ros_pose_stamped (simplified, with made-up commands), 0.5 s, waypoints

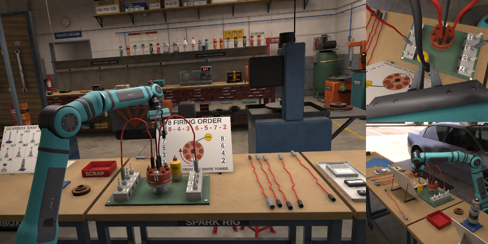R 731 -226 241, -35 -37 -86, -70 71 -1, 15. Base. Camera -482 -851 598, 90 38 -22, 37 -92 -7
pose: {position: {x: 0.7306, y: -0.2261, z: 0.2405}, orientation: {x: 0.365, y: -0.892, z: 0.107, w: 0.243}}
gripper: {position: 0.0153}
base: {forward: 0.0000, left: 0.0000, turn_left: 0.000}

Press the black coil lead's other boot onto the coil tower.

pose: {position: {x: 0.7095, y: -0.2777, z: 0.1812}, orientation: {x: 0.469, y: -0.812, z: 0.172, w: 0.301}}
gripper: {position: 0.0000}
base: {forward: 0.0000, left: 0.0001, turn_left: 0.000}
